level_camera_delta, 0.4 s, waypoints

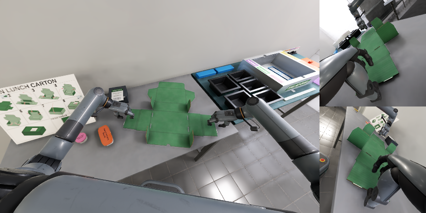R 330 620 340, -18 98 3, -97 -18 18, 27, tips 17 16 107, 27 76 108, 6 44 75, -13 40 66. L -205 618 392, 18 98 -2, -98 18 0, 28, tips 17 -16 108, 27 -76 109, 6 -44 75, -13 -41 67. Base. Head 8 52. Camera 1446, 0 79 61, 100 0 0

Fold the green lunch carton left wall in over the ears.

R508503503500500499501t500500500i500500500m500501500r500499500 L493504504500500501501t501500500i500500500m500500500r500501500
